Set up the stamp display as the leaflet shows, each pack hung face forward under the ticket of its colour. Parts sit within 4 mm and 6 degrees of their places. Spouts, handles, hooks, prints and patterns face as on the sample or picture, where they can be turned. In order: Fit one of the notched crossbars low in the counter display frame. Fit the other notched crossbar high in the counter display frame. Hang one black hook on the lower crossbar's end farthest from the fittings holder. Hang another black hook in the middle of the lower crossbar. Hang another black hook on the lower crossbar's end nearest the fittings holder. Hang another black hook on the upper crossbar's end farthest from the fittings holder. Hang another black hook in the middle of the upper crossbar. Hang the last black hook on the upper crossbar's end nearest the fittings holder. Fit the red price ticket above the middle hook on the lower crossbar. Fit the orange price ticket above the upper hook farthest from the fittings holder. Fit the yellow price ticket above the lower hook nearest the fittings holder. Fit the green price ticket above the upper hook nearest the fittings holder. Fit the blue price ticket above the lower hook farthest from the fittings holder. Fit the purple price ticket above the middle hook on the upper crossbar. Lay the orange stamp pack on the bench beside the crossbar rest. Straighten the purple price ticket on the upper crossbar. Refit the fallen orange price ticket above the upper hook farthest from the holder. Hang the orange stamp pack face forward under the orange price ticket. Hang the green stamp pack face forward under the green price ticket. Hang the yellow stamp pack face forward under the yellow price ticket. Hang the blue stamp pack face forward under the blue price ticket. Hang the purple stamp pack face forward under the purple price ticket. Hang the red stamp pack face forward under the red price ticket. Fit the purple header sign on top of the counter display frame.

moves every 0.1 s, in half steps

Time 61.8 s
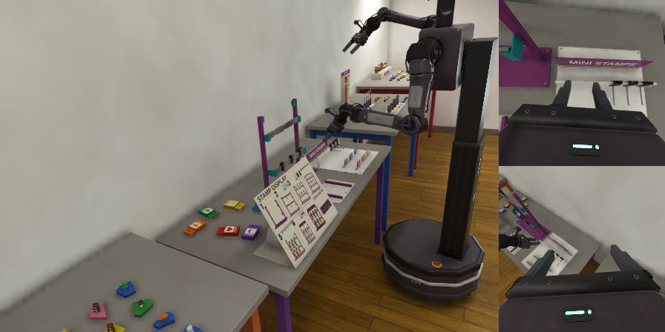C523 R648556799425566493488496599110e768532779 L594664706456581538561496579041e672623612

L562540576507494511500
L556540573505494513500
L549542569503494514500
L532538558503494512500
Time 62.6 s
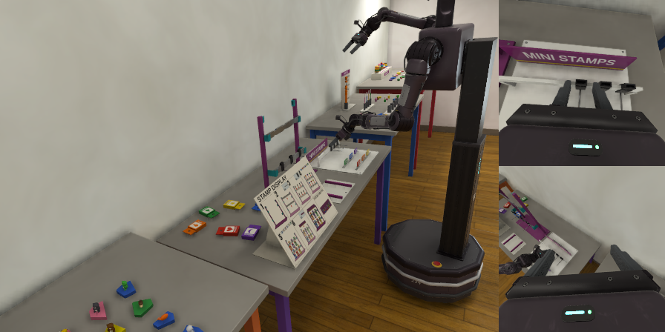C523 R648556799425566493488496599110e768532779 L606682731444573538556500583041e664623627

hold
hold
hold
hold
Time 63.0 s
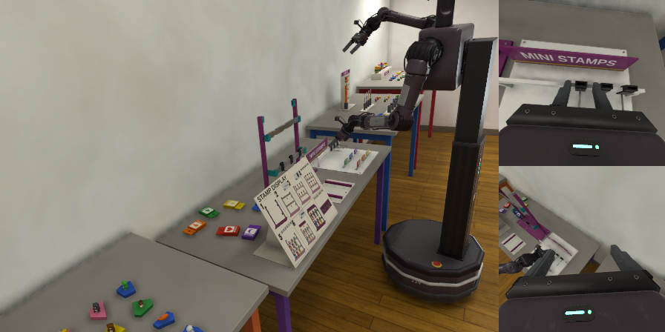C523 R648556799425566493488496599110e768532779 L605682731444573538556500583041e664623627

hold
hold
L497498497
hold
hold
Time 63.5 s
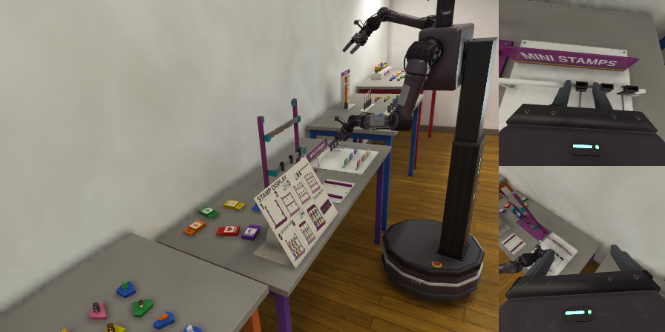C523 R648556799425566493488496599110e768532779 L605682731444574538556500583041e664623627

hold
L502500498500500502460
L502500498500500502460
L500498498500500500460
L500498498500500500461
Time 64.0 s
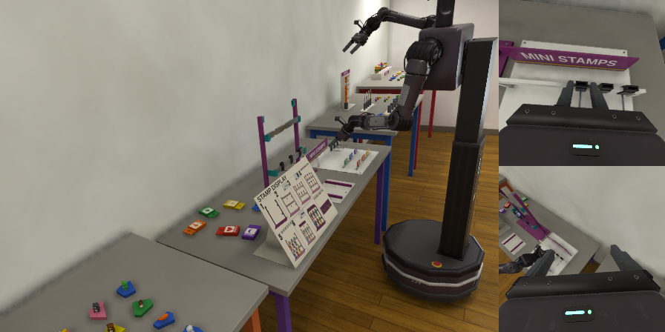C523 R648556799425566493488496599110e768532779 L605682731444573538556500583025e664623627

hold
hold
hold
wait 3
L499470496
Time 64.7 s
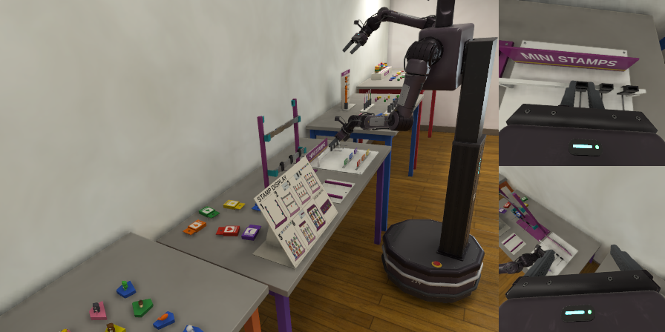C523 R648556799425566493488496599110e768532779 L605682731444573538556500583022e664623627

L499442496
L493434489502504502500
L485436481503510505500
L470436466506516507500e485494444
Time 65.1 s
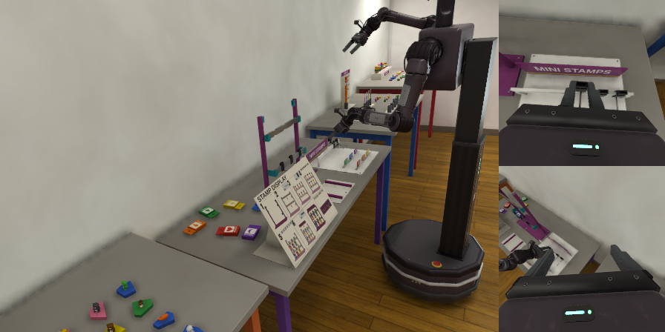C523 R648556799425566493488496599110e768532779 L603668729444571542561500579022e662622622

L458436452509524510500
L450436444509528512500
L447438440509528512500
L447438438509526512500
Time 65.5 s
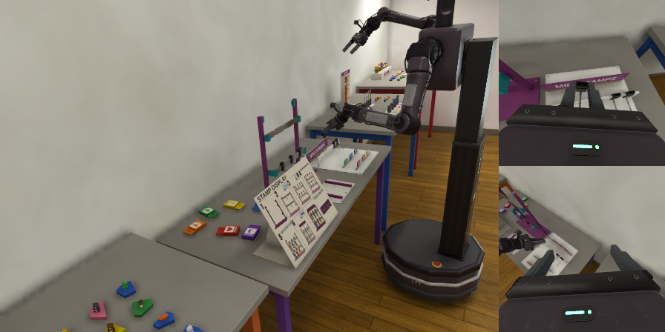C523 R648556799425566493488496599110e768532779 L591654716448563558575502566022e661620605

L448440436507524511500
L448442434504518507500
L446444434501514506500
L446444434499512506500
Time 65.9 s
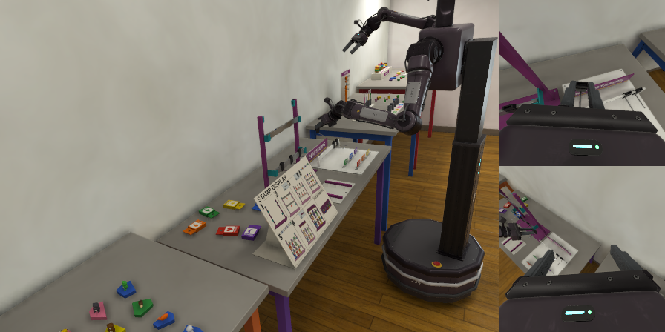C523 R648556799425566493488496599110e768532779 L580641702452559566583505555022e658615594

L446444432497510505500
L445446430495506503500
L443448429494502501500
L443448429494498501500
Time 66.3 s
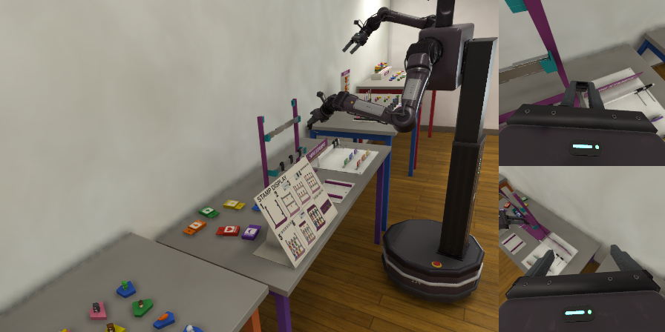C523 R648556799426566493488496599110e768532779 L567629687453560565585509552022e650608588

L442448427492496502500
L444450427490494500500
L444450427489492498500
L442450425491490498500
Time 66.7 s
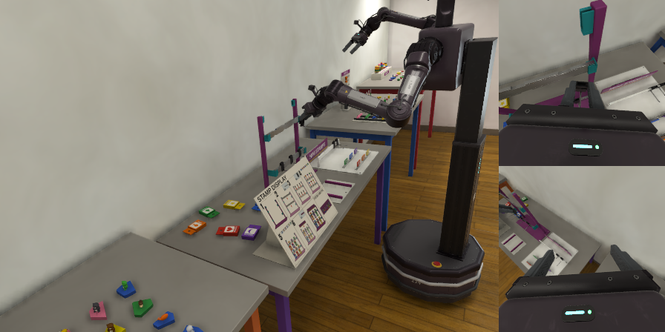C523 R648556799426566493488496599110e768532779 L554619671450564558582513556022e642601583

L440452425491488498500
L442456425491488496500
L441458423493486495500
L441464421495484495500
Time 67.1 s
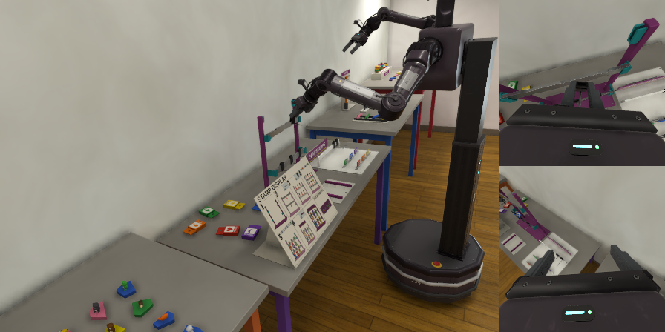C523 R648556799426566493488496599110e768532779 L540609654447569550577513563022e634591581

L439470420496482493500
L441480421500478490500
L442494425504474489500
L446508434508472488500
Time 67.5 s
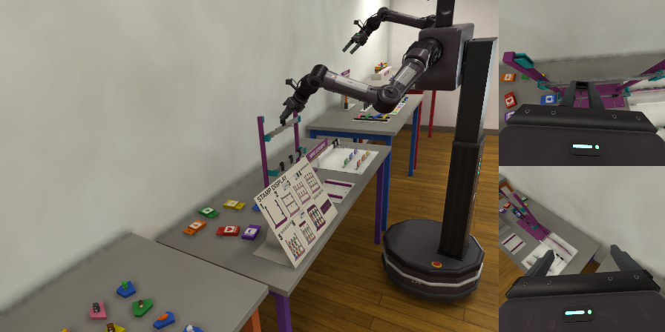C523 R648556799426566493488496599110e768532779 L526607637445573541565506575022e629583580

L449514448508474488500
L457516475504482491500
L467512497503490497500
L483506506502496500500
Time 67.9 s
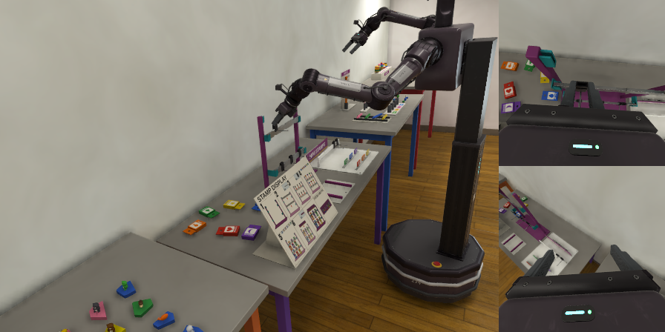C523 R648556799426566493488496599110e768532779 L517611633445575538556500583022e624580584

hold
hold
hold
hold
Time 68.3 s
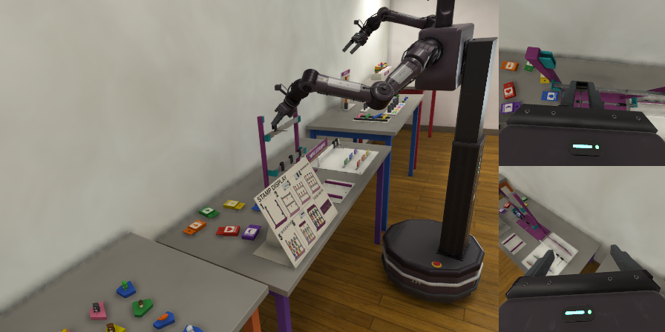C523 R648556799426566493488496599110e768532779 L517610633445575538556500583022e623580585

hold
L505498503
L507498503
hold
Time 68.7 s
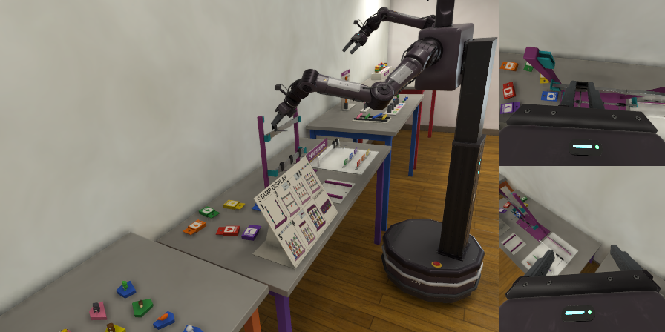C523 R648556799426566493488496599110e768532779 L517610633445575538556500583022e623580585

L506498501
hold
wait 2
L502500502
L500502502
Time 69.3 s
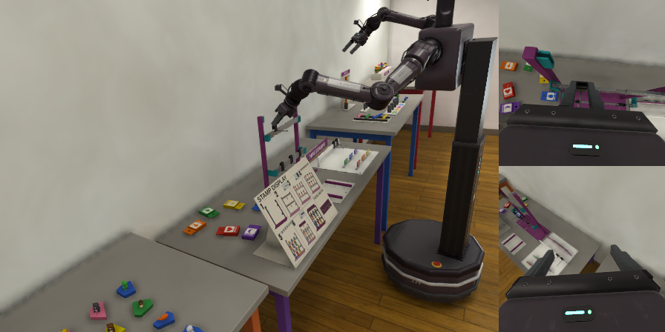C523 R648556799426566493488496599110e768532779 L517611633445575538556500583022e623580585

L502504502
L504506501
L504506501
L504506499
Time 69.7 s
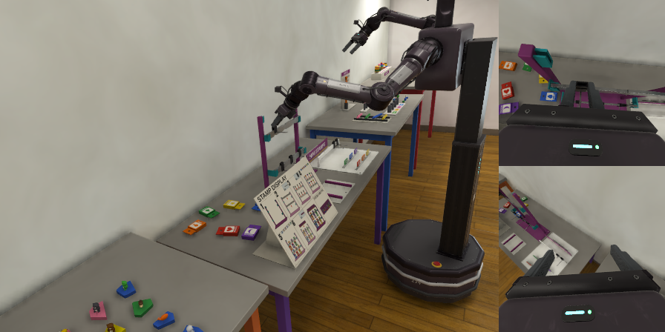C523 R648556799426566493488496599110e768532779 L517613634445575538557500582022e624580585

L504508499
L504510499
L504508499
L504506499
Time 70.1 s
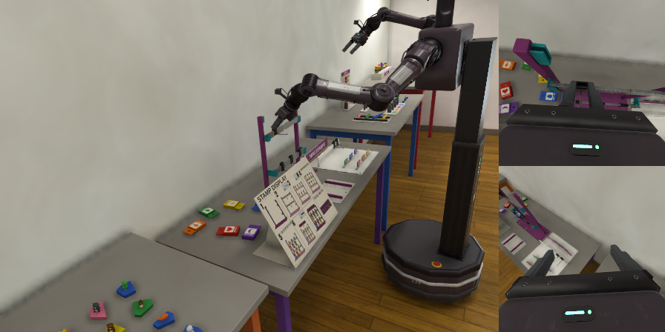C523 R648556799426566493488496599110e768532779 L517615634445575538556500583022e624581585

L504506499
L504506501
L504506501
L504506499
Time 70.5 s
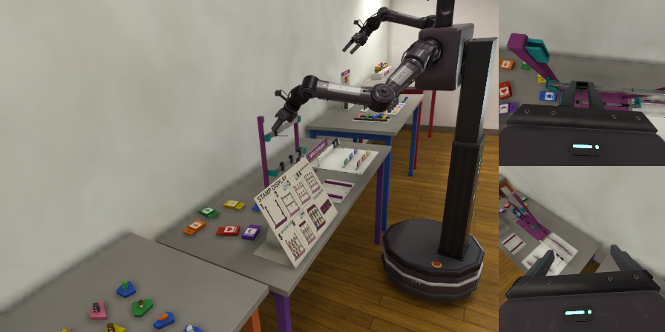C523 R648556799426566493488496599110e768532779 L517617634445575538556500583022e624582585

hold
hold
L506500501500500500519
hold
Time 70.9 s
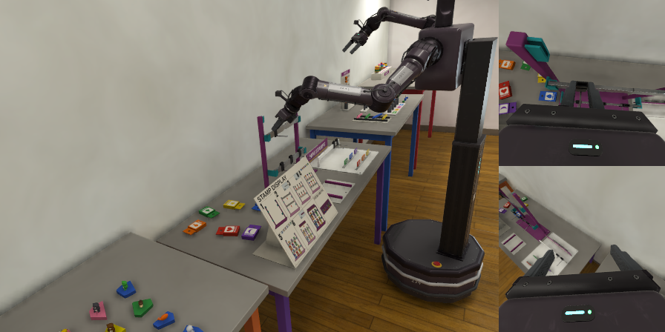C523 R648556799426566493488496599110e768532779 L517617634445574538556500583022e625582585

hold
L504500499
hold
hold
